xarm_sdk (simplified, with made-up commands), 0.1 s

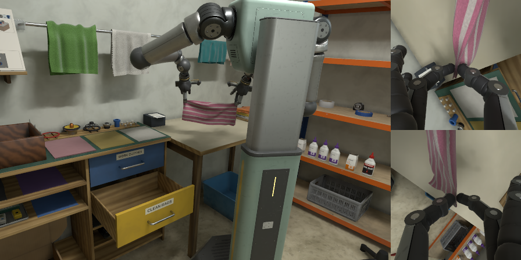R 479 -77 1000, 49 7 -87, 86 -18 47, 0, tips 0 -10 144, 23 86 142, 0 8 146, -23 90 139. L 551 225 999, 43 -17 -89, -87 17 -46, 1, tips 0 11 144, 23 -78 145, 0 -8 145, -23 -78 145. Base. Camera -994 540 1286, 93 -23 -29, -23 -97 6
right.set_servo_cartesian([479.3, -77.3, 999.5, 151.6, -8.5, 82.8])
right.set_gripper_position(3)
right.move_thumb(0.0, -10.0, 144.4)
right.move_index(23.0, 85.6, 142.2)
right.move_middle(0.0, 8.1, 145.7)
right.move_ring(-23.0, 89.9, 139.5)
left.set_servo_cartesian([550.8, 225.3, 999.2, -152.8, -4.5, -103.3])
left.set_gripper_position(9)
left.move_thumb(0.0, 10.9, 143.8)
left.move_index(23.0, -77.6, 145.3)
left.move_middle(0.0, -8.1, 145.0)
left.move_ring(-23.0, -78.2, 145.3)
base.move(0.0, 0.0, 0.0)

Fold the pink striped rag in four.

right.set_servo_cartesian([460.1, -60.4, 1002.8, 153.3, -9.2, 80.5])
right.set_gripper_position(0)
right.move_thumb(0.0, -5.0, 142.3)
right.move_index(23.0, 89.6, 139.3)
right.move_middle(0.0, 1.1, 142.7)
right.move_ring(-23.0, 90.1, 139.5)
left.set_servo_cartesian([547.5, 239.2, 1002.9, -154.8, -5.1, -105.1])
left.set_gripper_position(0)
left.move_thumb(0.0, 6.2, 141.9)
left.move_index(23.0, -78.2, 144.9)
left.move_middle(0.0, -1.1, 142.0)
left.move_ring(-23.0, -78.4, 145.3)
